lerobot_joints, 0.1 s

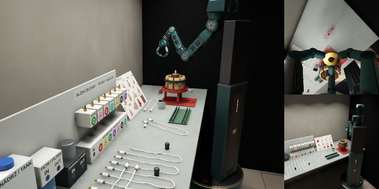R joints -10 36 114 21 -113 164, 522 118 347, -1 0 -100, -75 -66 1, 36, tips 0 -27 136, 23 13 136, -22 13 135. Torso joints 840. Base. Camera -1070 1603 637, 76 -58 -29, -61 -79 -1
{"j1.pos": -10.3, "j2.pos": 36.4, "j3.pos": 113.8, "j4.pos": 21.3, "j5.pos": -113.2, "j6.pos": 164.0, "grip.pos": 24, "thumb_x.pos": 0.0, "thumb_y.pos": -26.5, "thumb_z.pos": 135.6, "index_x.pos": 22.7, "index_y.pos": 13.1, "index_z.pos": 135.8, "middle_x.pos": -22.4, "middle_y.pos": 12.9, "middle_z.pos": 135.4, "t1.pos": 839.9, "forward.pos": 0.0, "left.pos": 0.0, "turn_left.pos": 0.0}

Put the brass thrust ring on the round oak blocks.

{"j1.pos": -10.1, "j2.pos": 36.2, "j3.pos": 114.7, "j4.pos": 21.5, "j5.pos": -113.8, "j6.pos": 164.1, "grip.pos": 14, "thumb_x.pos": 0.0, "thumb_y.pos": -21.7, "thumb_z.pos": 133.3, "index_x.pos": 15.7, "index_y.pos": 7.6, "index_z.pos": 131.8, "middle_x.pos": -15.3, "middle_y.pos": 8.4, "middle_z.pos": 131.3, "t1.pos": 840.0, "forward.pos": -25.7, "left.pos": 1.1, "turn_left.pos": -5.3}
